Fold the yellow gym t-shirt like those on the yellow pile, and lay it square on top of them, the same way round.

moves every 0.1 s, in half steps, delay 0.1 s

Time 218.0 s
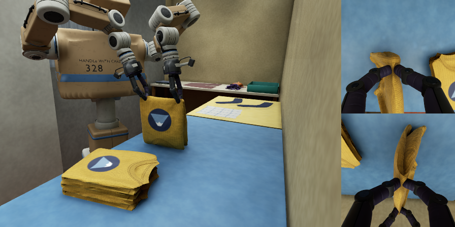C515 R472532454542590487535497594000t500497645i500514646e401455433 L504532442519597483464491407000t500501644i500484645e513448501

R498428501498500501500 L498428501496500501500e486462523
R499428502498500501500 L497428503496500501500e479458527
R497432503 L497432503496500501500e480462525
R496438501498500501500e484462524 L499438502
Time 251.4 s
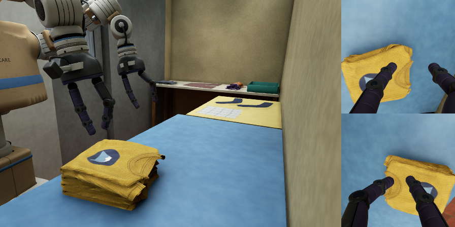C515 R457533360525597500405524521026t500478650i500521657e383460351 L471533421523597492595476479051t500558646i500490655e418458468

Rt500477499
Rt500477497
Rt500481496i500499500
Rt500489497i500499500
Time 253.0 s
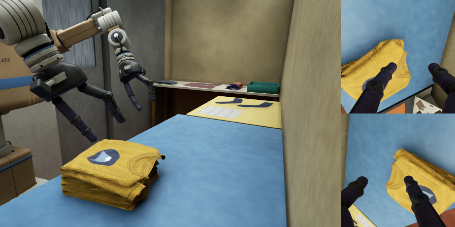C515 R457536357547586520413549496059t500442646i500518657e372462320 L471536425535586463577451459051t500558646i500490655e423460501

R496504487508478479500 L500506513483522484500
R496506487508476479500 L500506513483524484500
R497504488508476479500 L500504513485524484500
R497506488508476479500 L500506513483524484500
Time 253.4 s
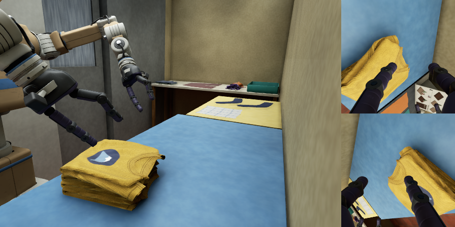C515 R457537355555577533423562485059t500442646i500518657e367467311 L472537427536577447564439454051t500558646i500490655e423466513

R497506488508476479500 L499506511483524484500
R497506490508476479500 L499506511483524484500
R499506490508476479500 L500506513483524484500
R498506488508478479500 L502506512483524484500
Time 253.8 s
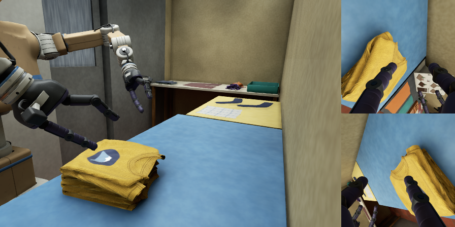C515 R457538353559566547436573477059t500442646i500518657e362474304 L472538429534566433548427452051t500558646i500490655e421474523

R497506488508478479500 L502506512483524484500
R497504488508478479500 L501504510483524484500
R497506488508476479500 L502504512483524484500
R498506488510476478500 L502506512485524484500
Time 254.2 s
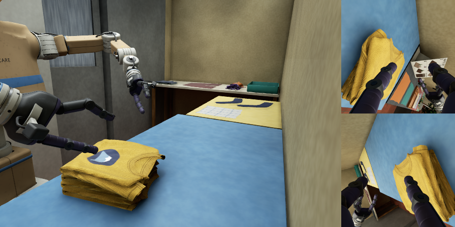C515 R457540351559554560452583472059t500442646i500518657e360482302 L473540431528554421531417455051t500558646i500490655e420481529

R499506490510476478500 L502506512485524484500
R499504490509478481500 L501506510483524484500
R497504490507480481500 L501506510483522486500
R497504490506482484500 L498504509486518488500
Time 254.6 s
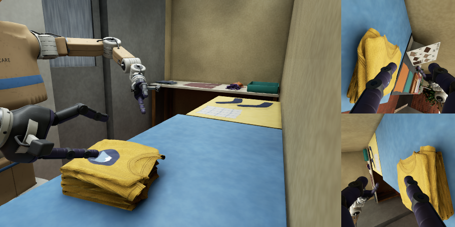C515 R457541348555542572470591470059t500442646i500518657e362490302 L473541433519542411514409461051t500558646i500490655e420488530

R496502495504484486500 L498502507491514490500
R497500497503490491500 L499500504494510493500
R498500499503494495500 L499498502494506495500
hold
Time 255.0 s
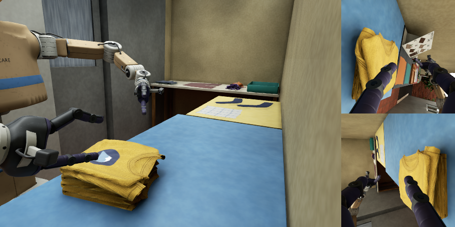C515 R457542347551535579481594470059t500442646i500518657e364495304 L473542434513535407505406466051t500558646i500490655e420491529

hold
R496496501
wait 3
R500494500 L499496498
hold
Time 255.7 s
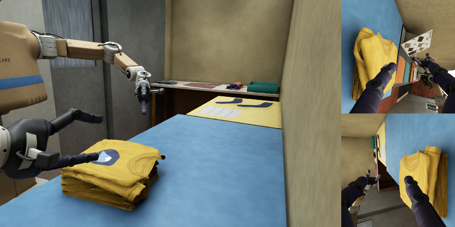C515 R457542347550535579481594471059t500442646i500518657e364495304 L473542434512534407504406466051t500558646i500490655e420492529

R499496502
hold
hold
hold
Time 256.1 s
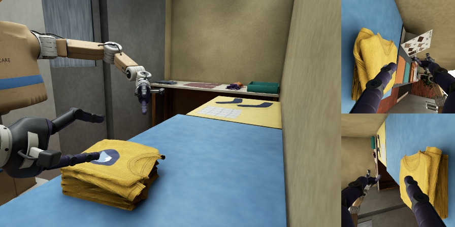C515 R457542348550535579481594471059t500442646i500518657e364495305 L474542434512534407504406466051t500558646i500490655e420492529

R496506499e506514505 L498506499e504510493
R496520499e506528505 L498520499e501532498
R498536501e505544503 L498536501e500554500
R498546501e505554503 L498546501501500502500e499566502
R496556501e506560505 L496558501e500572500
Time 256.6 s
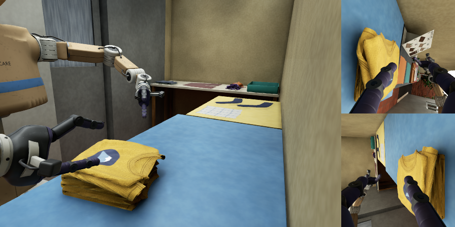C515 R457547347550535579481594471059t500442646i500518657e364502304 L474548434512534407504406466051t500558646i500490655e420500530

R496548501e505552503 L496548501e500562500
R496542501e505548503 L498540501e502556499
R496538501e504548501 L498538501e502554499
R496542501e504550501 L496544501e501558498
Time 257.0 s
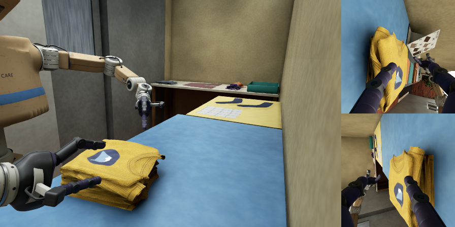C515 R457558347550535579481594471059t500442646i500518657e364512304 L474558434512534407505406466051t500558646i500490655e419513531

R498538501e505546503 L498540501e501554498
R498532501e504540501 L498532499e501548498
R498530501e504538499 L498530499e502548499
R496524499e503536497 L496524501e501548502
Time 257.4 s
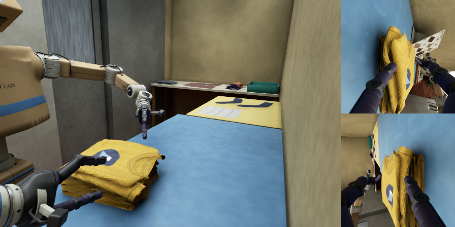C515 R457566348550535579481594471059t500442646i500518657e364521303 L474567433512534407505406466051t500558646i500490655e419523532

R496510501 L498510501499500498500e502536499
hold
hold
hold
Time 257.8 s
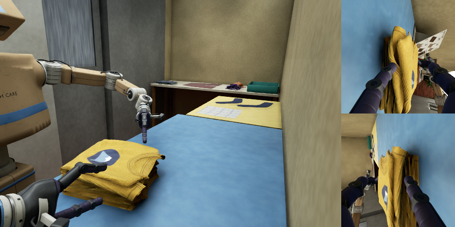C515 R457569347550535579481594471059t500442646i500518657e363523302 L474569434512534407504406466051t500558646i500490655e419527532

hold
hold
R501498502 L499500498
R503496503 L501502496
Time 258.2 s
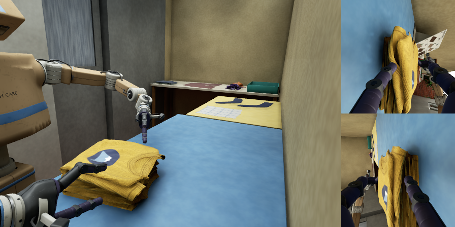C515 R457569348550535579481594471059t500442646i500518657e364523302 L474569433512534407504406466051t500558646i500490655e419527532

R506496505 L502504493
R506496505 L504506493
R504498505 L504506493
R504496505 L504504493
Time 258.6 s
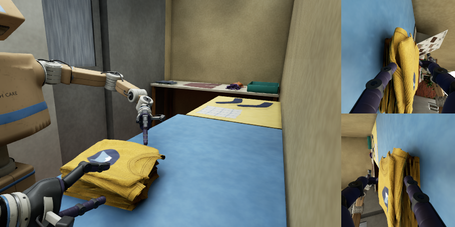C515 R459569348550535579481594471059t500442646i500518657e365523304 L475571432512534407504406466051t500558646i500490655e420528530

R506496505501500498500 L504502493
R506496507 L504504493
R504496507 L502504491
R506494505 L502504491
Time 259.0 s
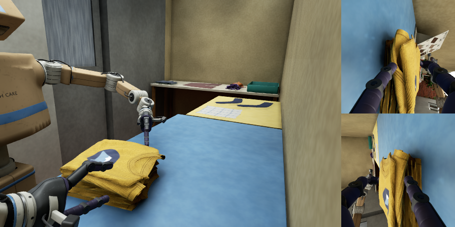C515 R461569350550534579482594471059t500442646i500518657e367524305 L476572430512534407504406466051t500558646i500490655e421529528

R506496505 L504502493
R504496507 L503502491
R504496507 L502502491
R504496507 L502502491
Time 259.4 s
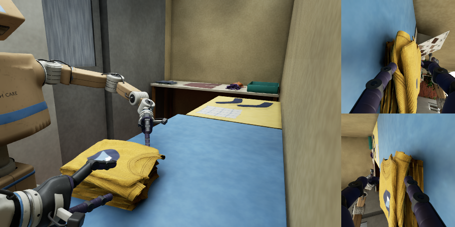C515 R462568351550534579482594471059t500442646i500518657e368524306 L477573428512534407504406466051t500558646i500490655e422530526

R503496510 L501502489
R503496510 L498500488
R503496510 L498500488
R501496510 L497498490
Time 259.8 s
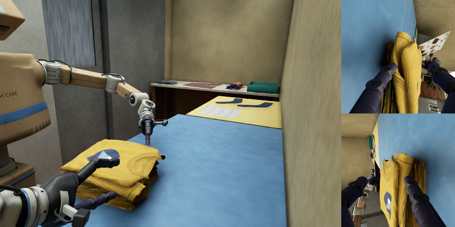C515 R464568352551534579482594471059t500442646i500518657e369525307 L478574426512534407504406466051t500558646i500490655e423531524

R501496510 L497498490
R500496513 L497496488
R500498513 L497498488
R499498511 L497498488
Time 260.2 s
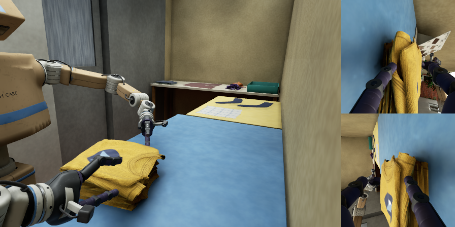C515 R464568355551534579482594471059t500442646i500518657e370525308 L477574424512534407504406466051t500558646i500490655e423531523

R499496511 L497498488
R499496511 L497496488
R500496513 L495496489
R500496513 L495496489
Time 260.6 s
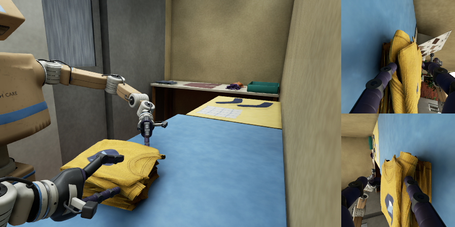C515 R465568357551534579482594471059t500442646i500518657e371525309 L477574421512534407504406466051t500558646i500490655e424531521

R500496513 L497496488
R502496512 L497498488
R502496512 L497496488
R501494510 L497494488
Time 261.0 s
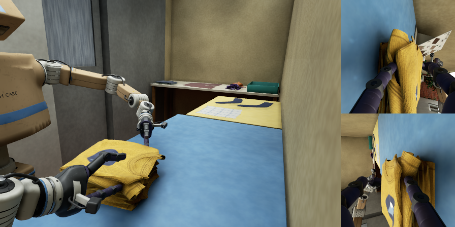C515 R466568359551534579482594471060t500442646i500518657e371525310 L477574419512534407504406466051t500558646i500490655e424532520

R498494509 L497490490
R496498501 L498496501
L496500501500500500500
hold
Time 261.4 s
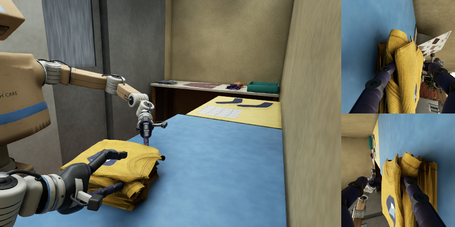C515 R466568359551534579482594471058t500442646i500517657e372524310 L477574419512534407504406466052t500558646i500490655e425531519

hold
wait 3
R497496503 L497494497
R497494505 L497490497
R495492506 L496486495
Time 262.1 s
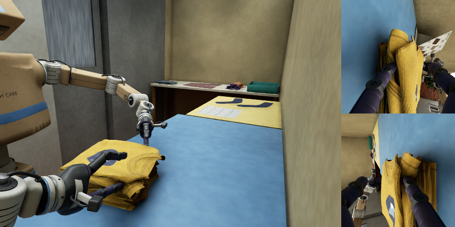C515 R466568360551534579482594471058t500442646i500517657e372524310 L477574418512534407505406466052t500558646i500489656e425531519

R496492507501500502500 L496484495
R498494507 L498484494
R500494506 L499484496
R500494506 L498486494
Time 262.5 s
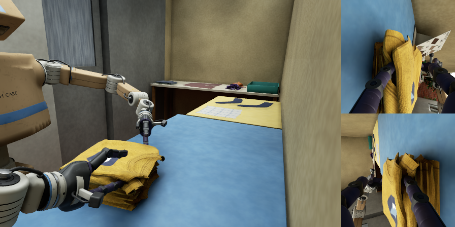C515 R466567361550534579481594471059t500442646i500518657e372524310 L477571417512534407505406466052t500558646i500489656e425530519

R500492506 L498488492
R498494509 L497490490
R499494511 L497492490
R501496510 L497494488
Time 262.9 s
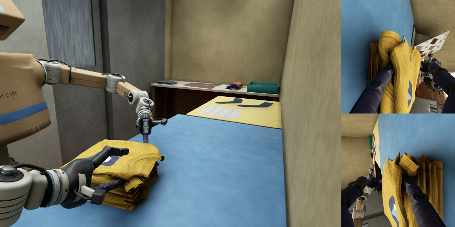C515 R467566362550534579481594471059t500442646i500518657e372523310 L477570416513534407505406466052t500558646i500489656e425529518

R501496510 L497494488
R499496511 L497496488
R499496511 L497496488
R501496510 L497496488
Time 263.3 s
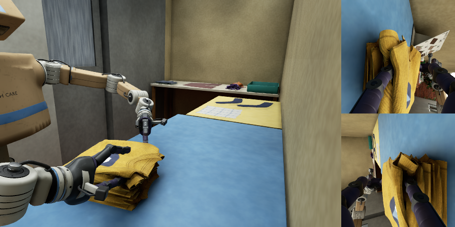C515 R467566365550534579481594471059t500442646i500518657e373523311 L477569413512534407504406466050t500558646i500491655e426529517

R501498510 L497496488
R501496510 L497498488
R499496511 L497498488
R499496511 L497496488
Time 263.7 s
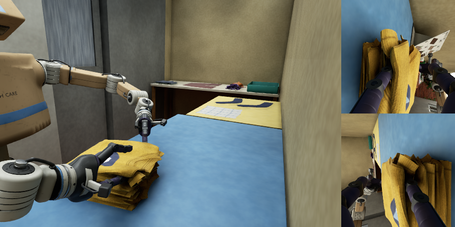C515 R468566367550534579481594471059t500442646i500518657e374523312 L477569411512534407504406466050t500558646i500492655e426530515

R499496511 L497496488
R502496512 L497496488
R502496512 L497496488
R502498512 L497496488
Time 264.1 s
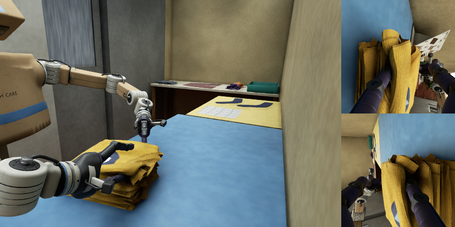C515 R469566369550534579481594471059t500442646i500518657e375524313 L476569408512534407505406466050t500558646i500492655e427530513

R499498511 L497496488
R499496511 L497498488
R500496513 L497498488
R502496512 L495496489
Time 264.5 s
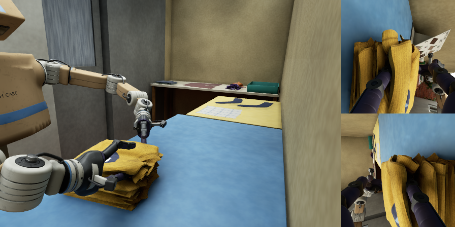C515 R470566371550534579481594471059t500442646i500518657e376524314 L476569406512534407505406466050t500558646i500491655e427530512

R502498512 L494496487
R502498512 L494496487
R499498511 L497498488
R498496507
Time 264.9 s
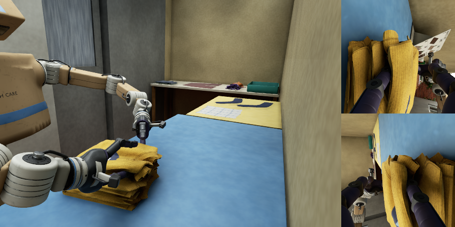C515 R470566373550534579481594471059t500442646i500518657e377524316 L476569404512534407505406466050t500558646i500491655e428530510

hold
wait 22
R496498499 L497496503
R494498495 L497496505
R493498492 L498498509
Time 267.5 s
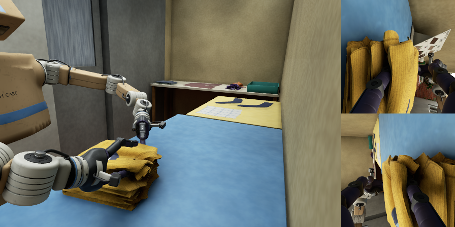C515 R470566373550534579481594471059t500442646i500518657e376524315 L476569404512534407505406466050t500558646i500491655e428530510

R493496490 L497498511
R492496488 L498498515
R491498484499500498500 L499496517500502500500
R489498483 L497498520
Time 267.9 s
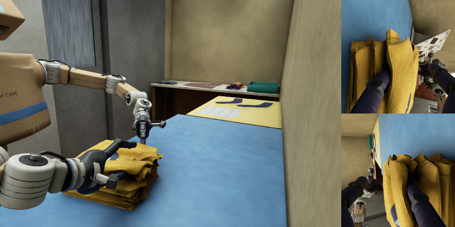C515 R469566371550534579481594471059t500442646i500518657e375524314 L476569406512534407504406466050t500558646i500491655e427530512

R489498484 L499498519
R490496486 L498498515
R492498488 L498496513
R493498492 L497498509
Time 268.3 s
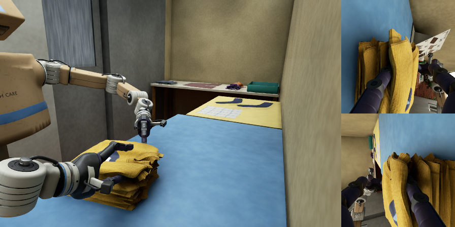C515 R468566368551534579482594471059t500442646i500518657e374524312 L476569410512534407504406466050t500558646i500491655e427530514

R494498493 L498498507
hold
L499496502
R498496501
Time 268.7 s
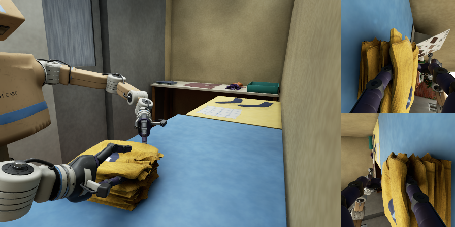C515 R467567366551534579482594471059t500442646i500518657e373524311 L476569411512534407504406466050t500558646i500491655e426530515

hold
hold
R495496497 L497496505
R492498494 L497498509
R488498487 L496498516
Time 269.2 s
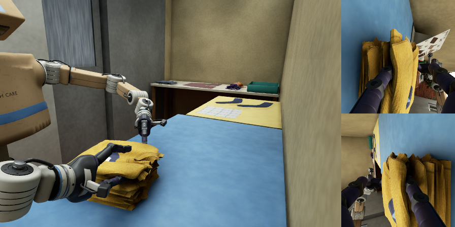C515 R467566366551534579482594471059t500442646i500518657e373524311 L476569412512534407504406466051t500558646i500491655e426530516

R486498481 L496498522
R482500476 L495498531498498501500
R479502473 L494502535
R476504469 L492504538
